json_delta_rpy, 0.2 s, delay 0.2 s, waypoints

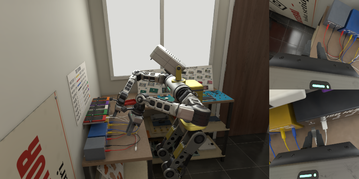R 560 -107 51, 47 -1 -88, -1 -100 0, 15. L 447 370 205, 43 6 -90, 14 -99 0, 21. Base. Camera 448 1152 740, -6 -94 -34, -99 8 -6

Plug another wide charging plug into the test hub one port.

{"right": {"position": {"x": 2.0, "y": -0.2, "z": 0.0}, "rotation": {"roll": 0.2, "pitch": -0.3, "yaw": 0.2}, "grip": 0.00}, "left": {"position": {"x": 0.6, "y": -0.4, "z": 0.5}}, "base": {"forward": 0.1, "left": 0.0, "turn_left": 0.0}}
